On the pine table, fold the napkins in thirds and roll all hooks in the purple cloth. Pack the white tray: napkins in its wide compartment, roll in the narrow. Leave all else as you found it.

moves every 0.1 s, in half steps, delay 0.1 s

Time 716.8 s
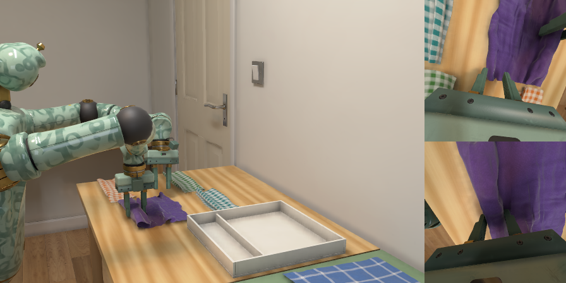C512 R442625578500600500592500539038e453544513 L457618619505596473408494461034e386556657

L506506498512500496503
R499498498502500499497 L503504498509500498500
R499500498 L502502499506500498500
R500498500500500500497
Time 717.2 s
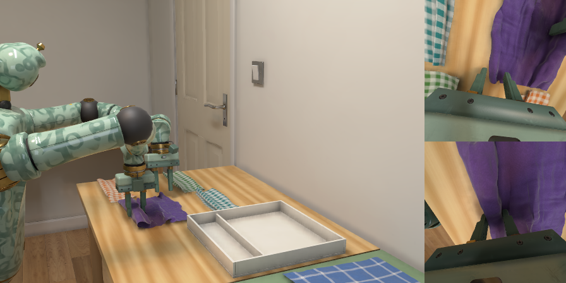C512 R442625578500600500592500539032e453544512 L458619619507598481408499461037e387555655

L500500500
R498500501500500500497
R499500498
R499500498
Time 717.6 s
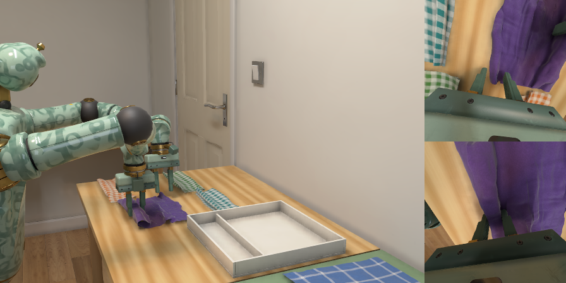C512 R442624578500600500592500540027e453544512 L458619619508598481408500461037e388556655

hold
hold
hold
hold
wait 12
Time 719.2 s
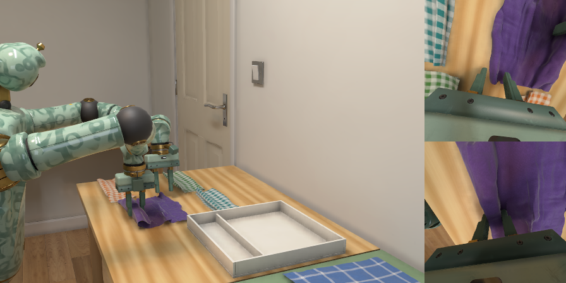C512 R442624578500600500592500540027e453544512 L458619619508598481408500461037e388556655

hold
hold
hold
hold
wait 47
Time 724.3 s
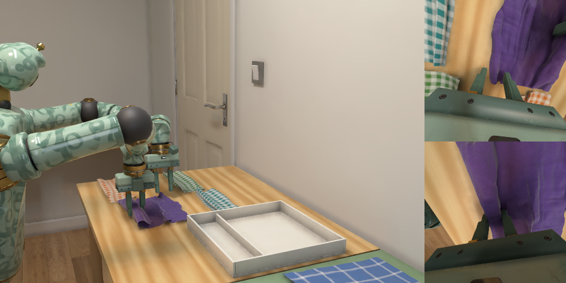C512 R442624578500600500592500540027e453544512 L458619619508598481408500461037e388556655

hold
hold
hold
hold
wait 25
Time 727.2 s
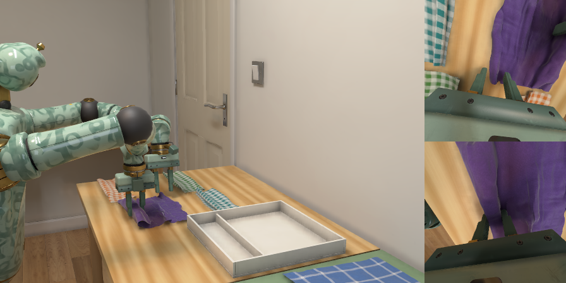C512 R442624578500600500592500540027e453544512 L458619619508598481408500461037e388556655

hold
L499498498500500500497
L503500500504500502500
L506502501508500504500
L508504501511500504500
